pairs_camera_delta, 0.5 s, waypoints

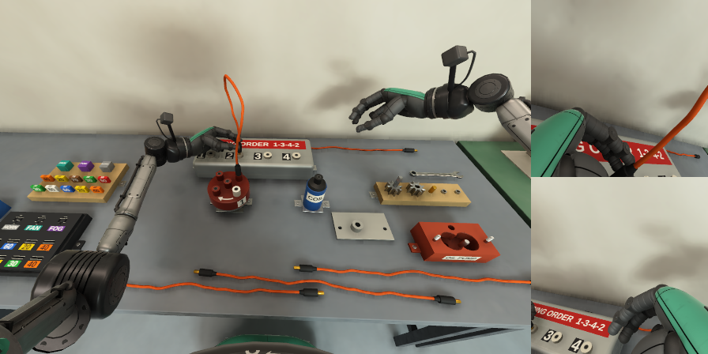R 226 -133 524, -72 48 50, -5 -75 66, 23, tips 15 28 124, 24 66 125, 6 66 125, -10 40 66, -22 39 60. L -87 -100 657, 96 25 11, -10 70 -71, 8, tips 15 -33 125, 25 -55 125, 7 -58 126, -10 -43 56, -22 -42 51. Base. Camera 531, 0 -68 -74

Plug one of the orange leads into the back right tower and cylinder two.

R: position x=+0 y=+0 z=+0 grip=+1 thumb thumb_x=+0 thumb_y=+0 thumb_z=+0 index index_x=+0 index_y=+1 index_z=+0 ring ring_x=+0 ring_y=+0 ring_z=+0 little little_x=+0 little_y=+0 little_z=+0 | L: position x=+0 y=+11 z=+11 rotation rx=-0.4 ry=-0.3 rz=+0.3 grip=-8 thumb thumb_x=+3 thumb_y=-28 thumb_z=-11 index index_x=-4 index_y=+13 index_z=-6 middle middle_x=-2 middle_y=+13 middle_z=-7 ring ring_x=+0 ring_y=+0 ring_z=+0 little little_x=+0 little_y=+0 little_z=+0 | base forward=+0 left=+0 turn_left=+0.0
